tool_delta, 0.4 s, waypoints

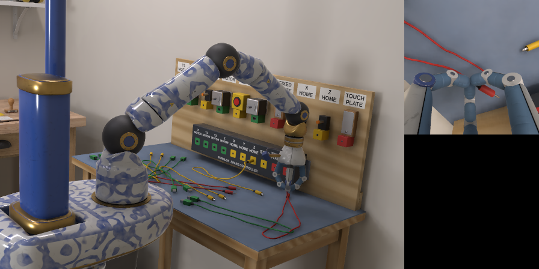R 313 524 1562, 0 100 0, 23 0 97, 2, tips 0 -12 131, 8 1 134, -6 0 134. Base. Camera 582, 2 23 97, 100 -7 0

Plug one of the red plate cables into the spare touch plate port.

R500482471494500505498t500500500i491499495m508499495 B500500500
